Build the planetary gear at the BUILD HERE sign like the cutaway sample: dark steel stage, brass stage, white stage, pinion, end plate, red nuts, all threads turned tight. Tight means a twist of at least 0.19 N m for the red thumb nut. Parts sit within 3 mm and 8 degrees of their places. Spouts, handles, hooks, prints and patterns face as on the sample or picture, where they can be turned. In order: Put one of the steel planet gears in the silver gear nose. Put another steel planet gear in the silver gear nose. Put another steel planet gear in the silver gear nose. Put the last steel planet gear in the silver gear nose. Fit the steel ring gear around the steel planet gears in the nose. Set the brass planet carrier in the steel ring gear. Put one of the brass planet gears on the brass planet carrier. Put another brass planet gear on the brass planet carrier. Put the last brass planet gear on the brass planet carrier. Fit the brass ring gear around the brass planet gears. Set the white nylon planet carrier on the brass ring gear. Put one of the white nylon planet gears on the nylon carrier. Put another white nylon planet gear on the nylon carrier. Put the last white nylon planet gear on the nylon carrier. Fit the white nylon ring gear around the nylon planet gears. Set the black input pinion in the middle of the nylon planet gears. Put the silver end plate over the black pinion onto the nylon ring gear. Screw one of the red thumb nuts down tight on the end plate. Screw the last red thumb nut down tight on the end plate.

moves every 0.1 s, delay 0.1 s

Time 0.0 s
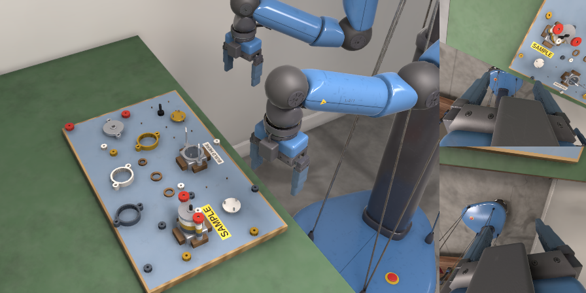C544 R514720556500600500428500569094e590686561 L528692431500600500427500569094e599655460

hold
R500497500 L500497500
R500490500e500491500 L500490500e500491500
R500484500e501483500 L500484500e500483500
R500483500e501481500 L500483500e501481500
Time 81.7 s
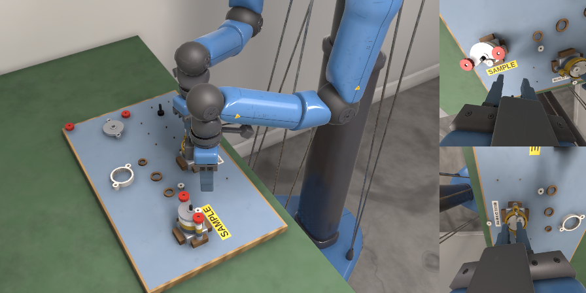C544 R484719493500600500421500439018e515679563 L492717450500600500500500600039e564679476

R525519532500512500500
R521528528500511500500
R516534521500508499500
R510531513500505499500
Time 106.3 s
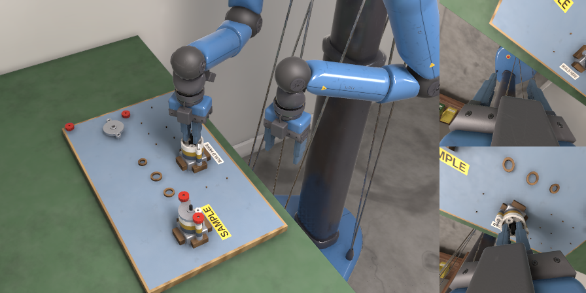C544 R481722492500600500406500534016e515679562 L537716472500600500419500558067e614669487

R500483500
R498482501
R494486503500499500540
R483492509500495500540
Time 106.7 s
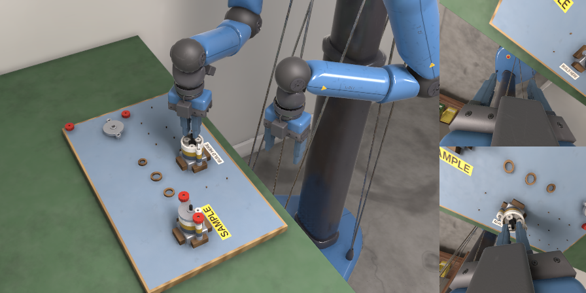C544 R481716492500600500406500534016e514679561 L537716472500600500419500558067e614669487

R470497517500492500540
R459500523500490500540
R454500525500488500531
R452500526500487500500
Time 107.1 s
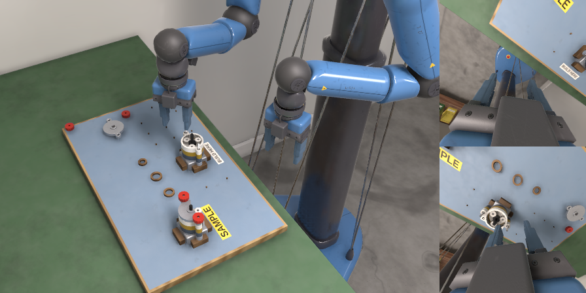C544 R469714498500600499403500524054e512678562 L537716472500600500419500558067e614669487

R452501527501487500500
R453503526501488501500
R454506525500488501500
R456517524500488501500
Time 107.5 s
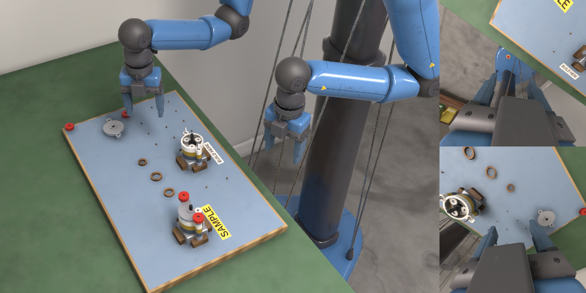C544 R445715511501600500400501503070e503677560 L537716472500600500419500558067e614669487

R460528523500490501500
R464535520501491501500
R469537517501492501500
R478532512500494501500
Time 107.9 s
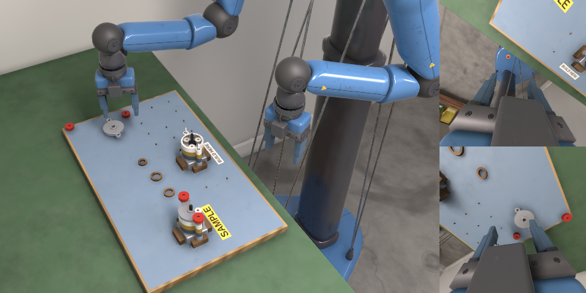C544 R430726519501600500401501489070e498676560 L537716472500600500419500558067e614669487

R487523507500496501500
R494511503
R499503501
hold
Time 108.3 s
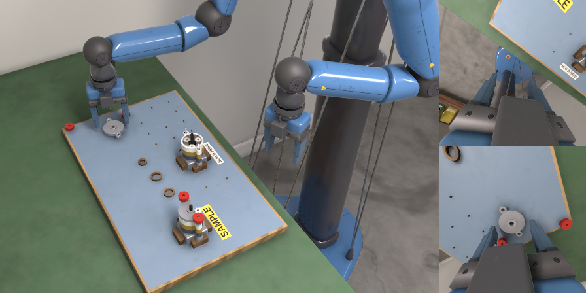C544 R423736523500600500402500482070e494675560 L537716472500600500419500558067e614669487

hold
R502503495499500499500
R503506492
R502506494500500499500
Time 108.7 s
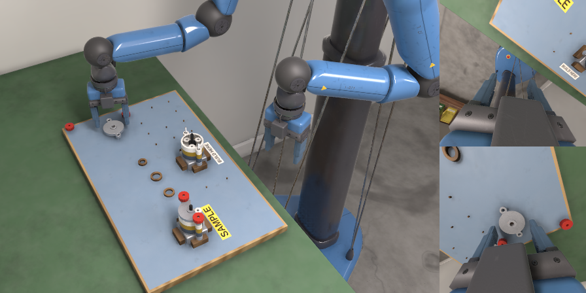C544 R424737522501600499402500483070e494675559 L537716472500600500419500558067e614669487

R500505498
R499505500
R500505500
hold
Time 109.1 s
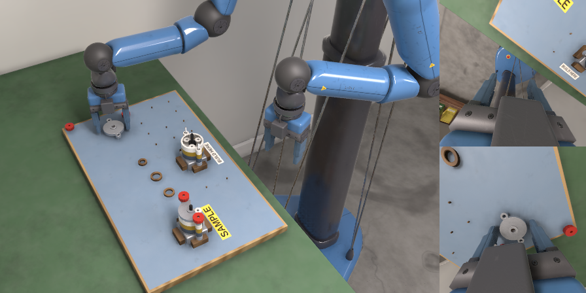C544 R424739521501600499402501483070e493674559 L537716472500600500419500558067e614669487

hold
R500500500500500500460
R500500500500500500460
R500500500500500500460
R500499501500500500460
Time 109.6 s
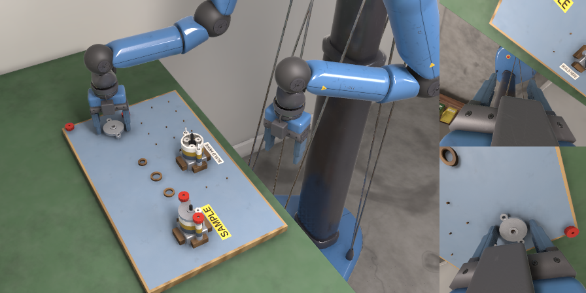C544 R424740521501600499402501483066e493674559 L537716472500600500419500558067e614669487

R500499501500500500490
R500500500500500500490
R500500500500500500490
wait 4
R501490499
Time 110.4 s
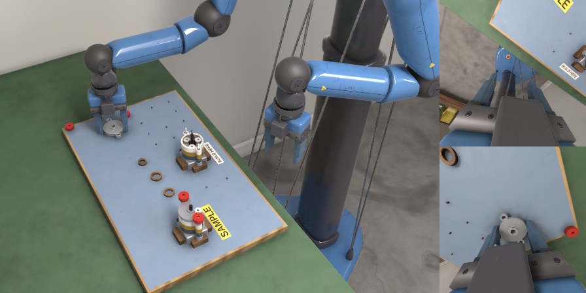C544 R424740521501600499402501483057e493674559 L537716472500600500419500558067e614669487

R504479498
R513468493
R524460488
R531458484
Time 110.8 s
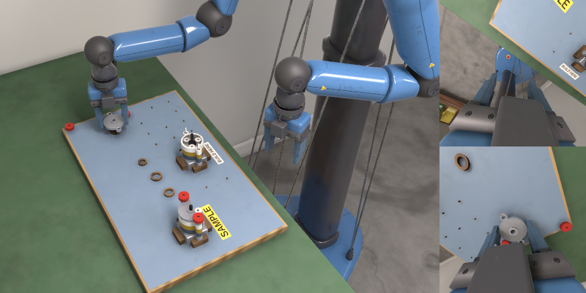C544 R426732519501600499402501483057e495675559 L537716472500600500419500558067e614669487

R535462482
R540471479
R544480477
R547489476500500500500
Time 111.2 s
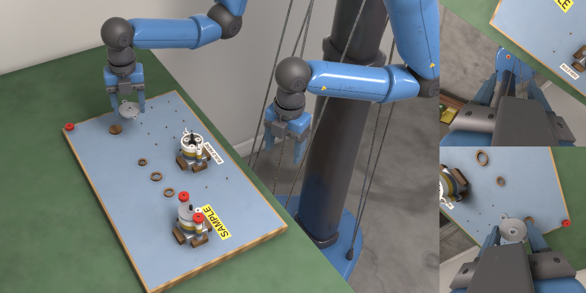C544 R444714510501600499402500483057e504677560 L537716472500600500419500558067e614669487

R549497475
R550500474
R549500474
R546500475
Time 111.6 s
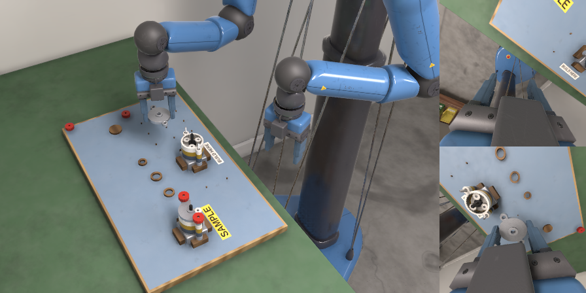C544 R465713500500600500402500483057e511678561 L537716472500600500419500558067e614669487

R542501478
R529505485
R516508491
R506506496
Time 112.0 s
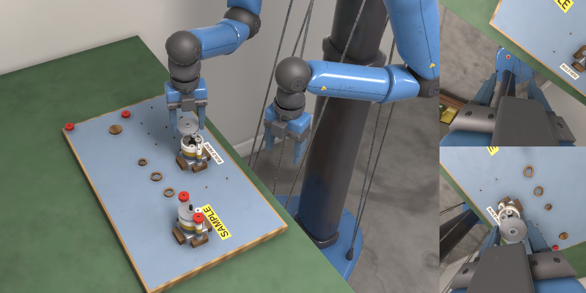C544 R479713492500600500402500483057e513678561 L537716472500600500419500558067e614669487

hold
R500500500
hold
hold
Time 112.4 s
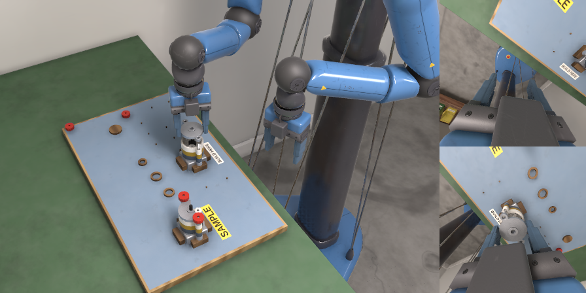C544 R481715491501600499402500483057e514678561 L537716472500600500419500558067e614669487

R500501500501500500500
R500503500
R500505500
R500506501
R500508501
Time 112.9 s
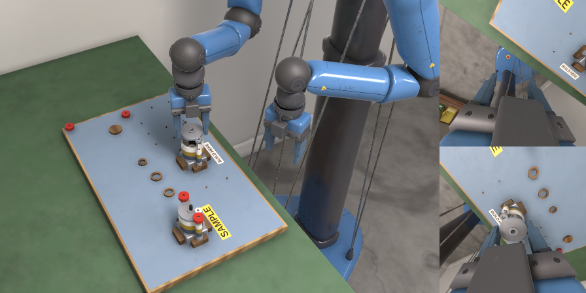C544 R481717491501600500402501483057e514678561 L537716472500600500419500558067e614669487

R500509500
R501508500
R501507500
R500506500
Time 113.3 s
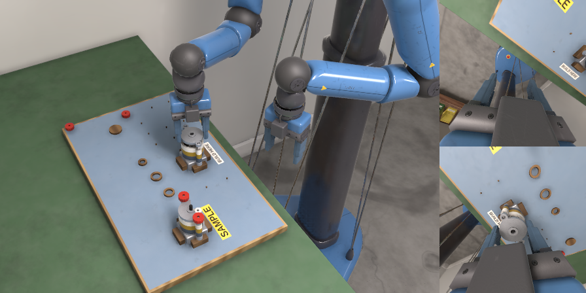C544 R481721491501600500402501483057e514679562 L537716472500600500419500558067e614669487

R500506500
hold
hold
hold
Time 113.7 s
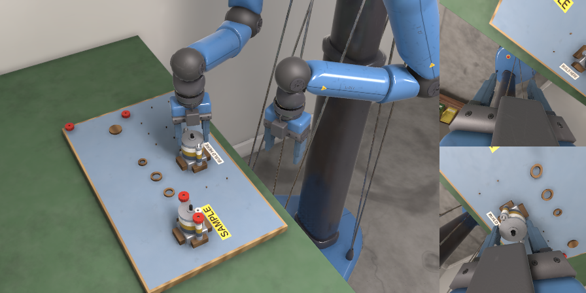C544 R481723491501600500402501483057e514679562 L537716472500600500419500558067e614669487

R500500500500500500510
hold
hold
hold
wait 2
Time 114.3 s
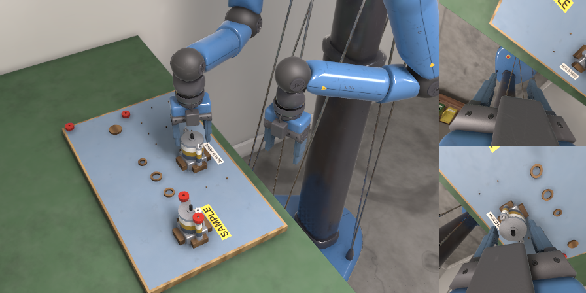C544 R481723491501600500402501483067e514679562 L537716472500600500419500558067e614669487

R500495500
R500487500
R496482503
R490481509
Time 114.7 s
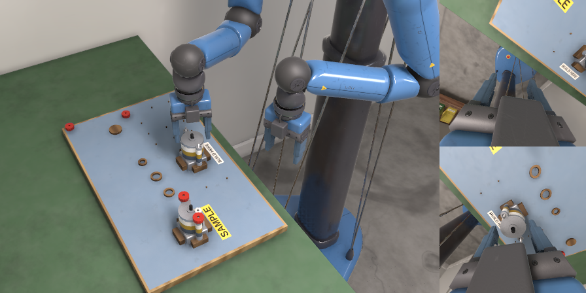C544 R481719491501600500402501483067e514679562 L537716472500600500419500558067e614669487

R481486518500500500468
R471494527
R464499533500499500500
R462500534
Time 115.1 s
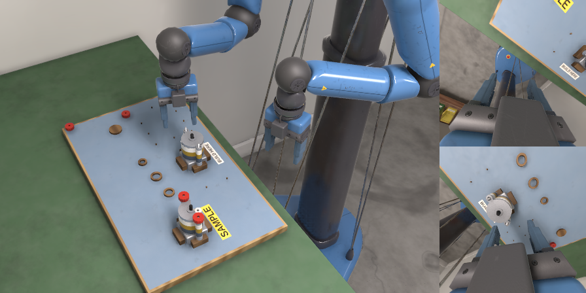C544 R471714500501600500402501482054e513679563 L537716472500600500419500558067e614669487

R462500534
R461500535
R461502535
R461505534501499501500
